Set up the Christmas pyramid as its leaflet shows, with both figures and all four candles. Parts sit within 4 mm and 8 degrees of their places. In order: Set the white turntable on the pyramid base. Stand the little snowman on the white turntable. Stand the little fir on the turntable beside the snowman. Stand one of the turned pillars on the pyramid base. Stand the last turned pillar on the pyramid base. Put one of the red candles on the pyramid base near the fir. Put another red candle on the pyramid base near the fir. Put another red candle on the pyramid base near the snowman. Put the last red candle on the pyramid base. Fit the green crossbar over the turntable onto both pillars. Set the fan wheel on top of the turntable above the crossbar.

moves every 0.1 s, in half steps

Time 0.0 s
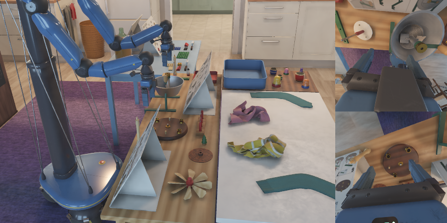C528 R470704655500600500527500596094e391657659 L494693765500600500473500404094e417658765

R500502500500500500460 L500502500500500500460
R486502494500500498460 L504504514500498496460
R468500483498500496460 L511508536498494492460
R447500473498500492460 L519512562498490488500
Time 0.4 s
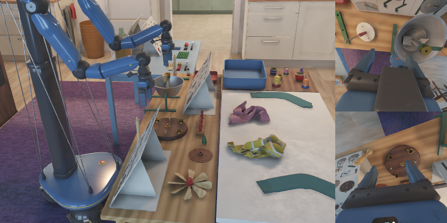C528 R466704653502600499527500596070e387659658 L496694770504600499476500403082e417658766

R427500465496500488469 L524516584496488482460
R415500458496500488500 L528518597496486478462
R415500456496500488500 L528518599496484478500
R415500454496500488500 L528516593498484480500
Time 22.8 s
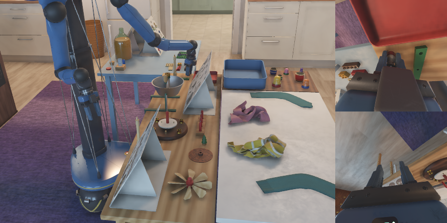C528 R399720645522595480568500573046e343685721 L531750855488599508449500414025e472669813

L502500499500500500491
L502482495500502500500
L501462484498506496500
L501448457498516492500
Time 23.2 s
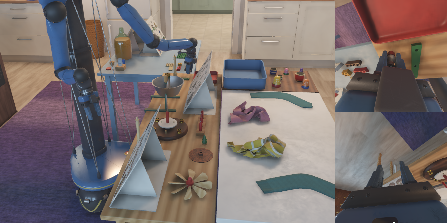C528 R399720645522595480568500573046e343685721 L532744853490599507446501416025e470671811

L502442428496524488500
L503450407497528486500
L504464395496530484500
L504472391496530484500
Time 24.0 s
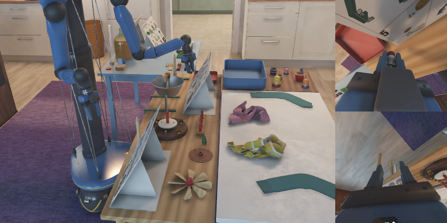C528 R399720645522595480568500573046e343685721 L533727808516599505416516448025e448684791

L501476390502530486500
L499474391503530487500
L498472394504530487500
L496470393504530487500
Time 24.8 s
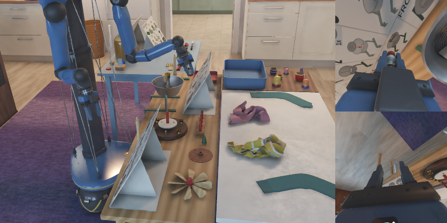C528 R399720645522595480568500573046e343685721 L531712761535594503407535490025e439686783

L486468395508528494500
L479468396509530496500
L472470400510530497500
L463474400510528497500
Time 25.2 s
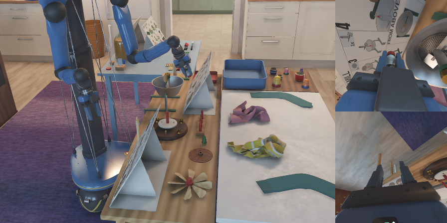C528 R399720645522595480568500573046e343685721 L526705739538592502408538513025e441685777

L457478401513528498500
L455482402512530501500
L454486402513530503500
L451490402513530503500
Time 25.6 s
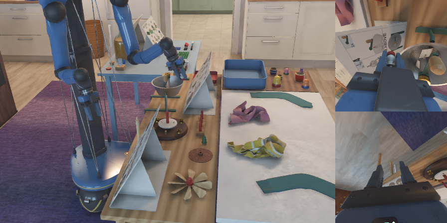C528 R399720645522595480568500573046e343685721 L516700717539592503414535537025e443683769

L451494402512530505500
L449498402512530505500
L446502402511530508500
L443506403512530510500
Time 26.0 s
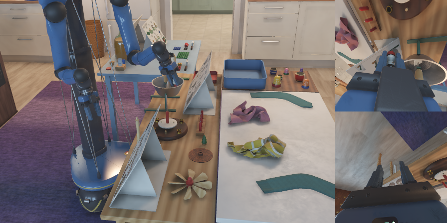C528 R399720645522595480568500573046e343685721 L505700695535594503423527558025e445680757

L444510405512530510500
L439518410510530511500
L433526415508528512500
L430538423508528512500
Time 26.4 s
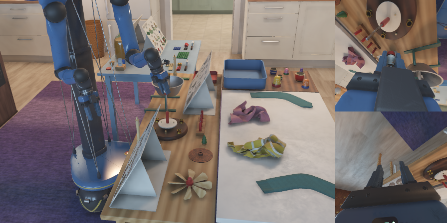C528 R399720645522595480568500573046e343685721 L491704676528596504437515576025e444674744

L434554430509530513500
L450574440507530514500
L470588453507528514500
L495588467504526513500
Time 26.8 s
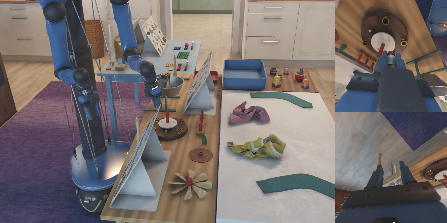C528 R399720645522595480568500573046e343685721 L481720663519598506454504589025e443670736

L513578478504522512500
L519560488502516508500
L515542495499510507500
L508522498499506503500
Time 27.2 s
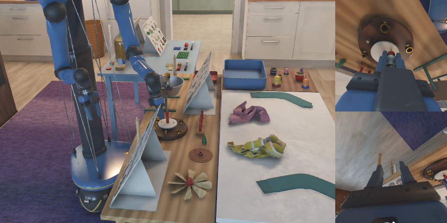C528 R399720645522595480568500573046e343685721 L484732661514599506464500593025e447665732

hold
hold
L501504502
hold
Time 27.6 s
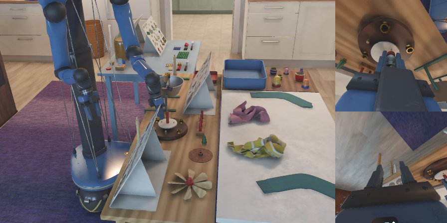C528 R399720645522595480568500573046e343685721 L484732661514599505464500593025e447665732

L503508501
L500512500
L500512500499500503500
L500512500
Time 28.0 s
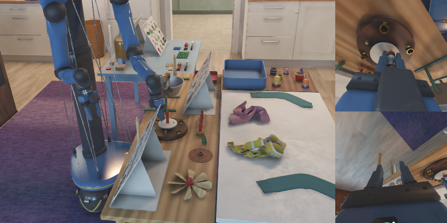C528 R399720645522595480568500573046e343685721 L484734661513599505464500593025e447665732

L501514502
L500514500
L500514500
L500512500
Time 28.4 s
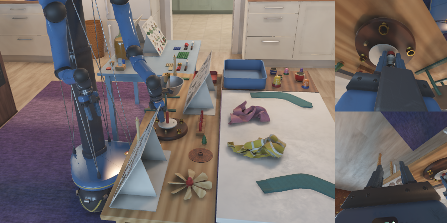C528 R399720645522595480568500573046e343685721 L484736661513599505464500593025e448665731

L500512500
L502514499
hold
L502506499
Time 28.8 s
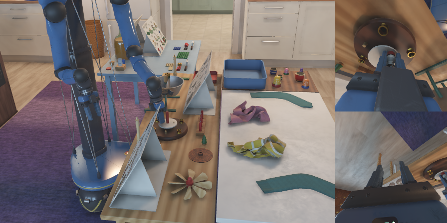C528 R399720645522595480568500573046e343685721 L484738661513599505464500593025e448664731

hold
hold
L500504500500500500519
hold
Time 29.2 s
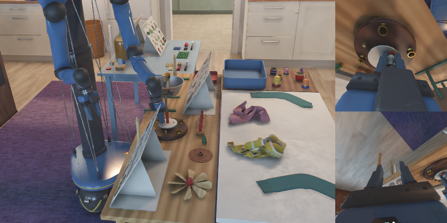C528 R399720645522595480568500573046e343685721 L484738661513599505464500593025e448664731

hold
hold
hold
hold
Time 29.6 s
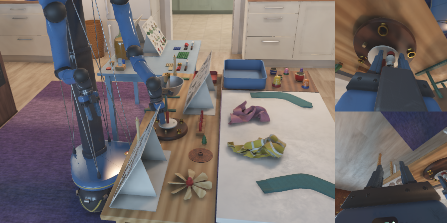C528 R399720645522595480568500573046e343685721 L484738661513599505464500593044e448664731

L500488500
L500466500
L498444501498498501500
L494426505497494504500
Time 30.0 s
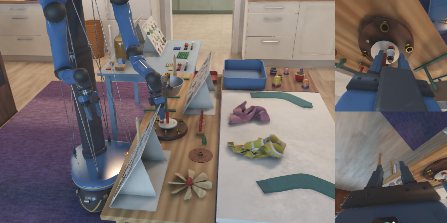C528 R399720645522595480568500573046e343685721 L484729661513599504463501593044e447666733

L487426518493486508500
L474442538487478513500
L486460547483474515500
L516474546484472517500
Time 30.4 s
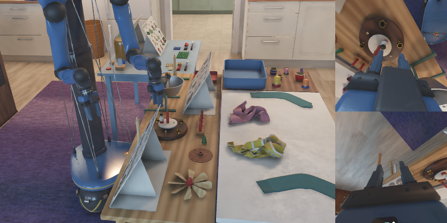C528 R399720645522595480568500573046e343685721 L481716669504600494448507585044e445673742

L539482538484472517500
L553486534484474517500
L558486531484474517500
L556484532484472517500
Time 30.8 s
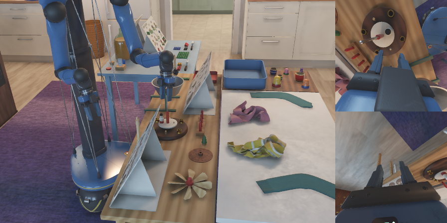C528 R399720645522595480568500573046e343685721 L493712677493598482431509572044e451675750

L555480533483472515500
L555480533483474515500
L555478533483474515500
L555478533483472515500
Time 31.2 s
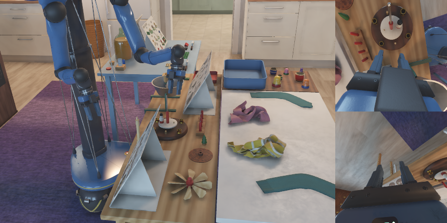C528 R399720645522595480568500573046e343685721 L505707684487593467417508555044e456676756

L553478534483472515500
L551478535483474515500
L546478533483474515500
L538480532485476514500
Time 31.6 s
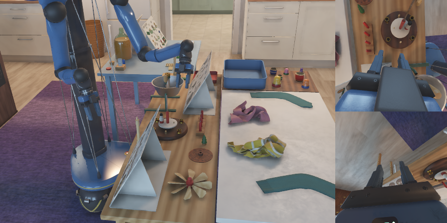C528 R399720645522595480568500573046e343685721 L515702692485586452407504536044e460676762

L529484528488480513500
L523488520491486509500
L514494511494492505500
hold
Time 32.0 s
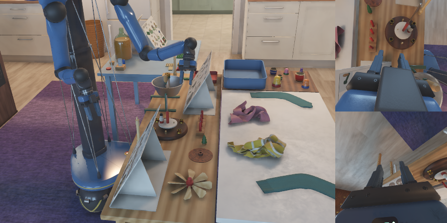C528 R399720645522595480568500573046e343685721 L520699695485582445404500527044e462676765

L500502500
hold
hold
B500500502
B500498508
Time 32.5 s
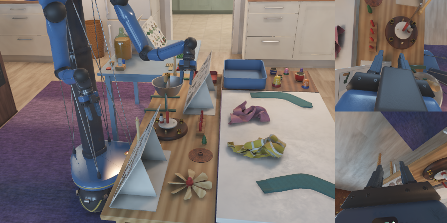C528 R399720645522595480568500574046e343685721 L520699696485582445404500526044e462676765

B500495516
B500492524
B501489532
B501487541
